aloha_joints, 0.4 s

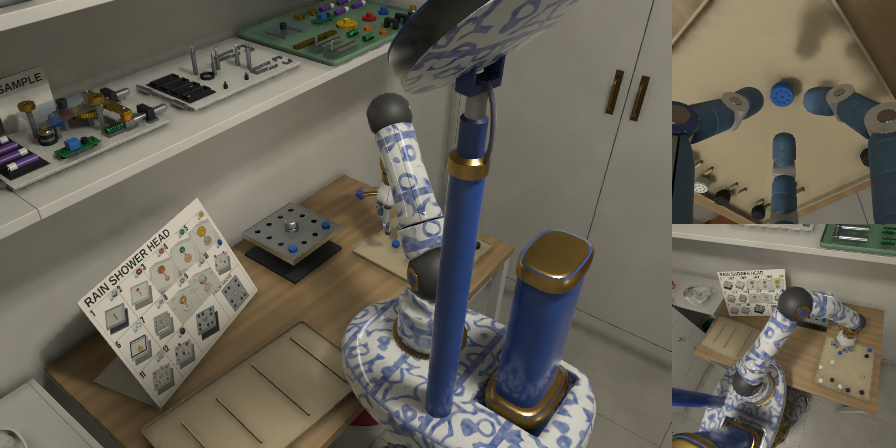R joints 27 42 -23 99 23 44 10, 408 -337 82, 0 0 -100, 31 -95 0, 33, tips 0 -25 147, 21 12 146, -21 12 147. Torso joints 578. Base. Camera -408 829 1118, 53 -61 -59, -76 -65 -2
[0.472, 0.738, -0.405, 1.725, 0.397, 0.764, 0.181, 0.23, 0.000, -0.025, 0.147, 0.021, 0.012, 0.146, -0.021, 0.012, 0.147, 0.578, 0.000, 0.000, 0.000]

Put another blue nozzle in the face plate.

[0.509, 0.756, -0.398, 1.727, 0.403, 0.741, 0.144, 0.23, 0.000, -0.025, 0.147, 0.021, 0.012, 0.146, -0.021, 0.012, 0.147, 0.578, 0.000, 0.000, 0.000]
